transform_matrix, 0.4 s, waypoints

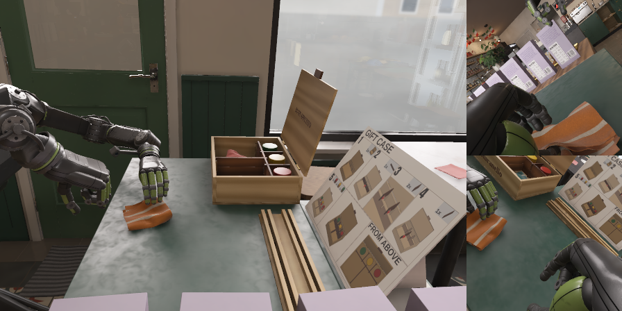R 392 -218 984, -8 17 -98, 91 42 0, 19, tips 15 23 124, 15 71 126, 6 44 74, -10 41 66, -22 39 59. L 465 43 843, 12 -55 -82, -18 80 -57, 28, tips 15 -25 124, 21 -68 125, 4 -68 125, -13 -69 122, -28 -71 109. Base. Camera 614 -832 1347, 9 92 -38, 100 -8 4
right matrix: -0.414 0.907 -0.079 0.392 0.892 0.421 0.165 -0.218 0.183 -0.002 -0.983 0.984; gripper: 0.019; thumb: 0.015 0.023 0.124; index: 0.015 0.071 0.126; middle: 0.006 0.044 0.074; ring: -0.010 0.041 0.066; little: -0.022 0.039 0.059
left matrix: -0.977 -0.176 0.122 0.465 -0.214 0.804 -0.555 0.043 -0.001 -0.568 -0.823 0.843; gripper: 0.028; thumb: 0.015 -0.025 0.124; index: 0.021 -0.068 0.125; middle: 0.004 -0.068 0.125; ring: -0.013 -0.069 0.122; little: -0.028 -0.071 0.109
base: 0.000 0.000 0.000

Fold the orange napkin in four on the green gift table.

right matrix: -0.414 0.907 -0.079 0.392 0.892 0.421 0.166 -0.218 0.183 -0.002 -0.983 0.984; thumb: 0.015 0.022 0.124; index: 0.015 0.070 0.126; ring: -0.010 0.040 0.066; little: -0.021 0.039 0.059
left matrix: -0.977 -0.176 0.122 0.465 -0.214 0.804 -0.555 0.044 -0.001 -0.568 -0.823 0.848; gripper: 0.015; thumb: 0.015 -0.033 0.124; index: 0.021 -0.061 0.125; middle: 0.004 -0.061 0.126; ring: -0.013 -0.060 0.122; little: -0.028 -0.063 0.109
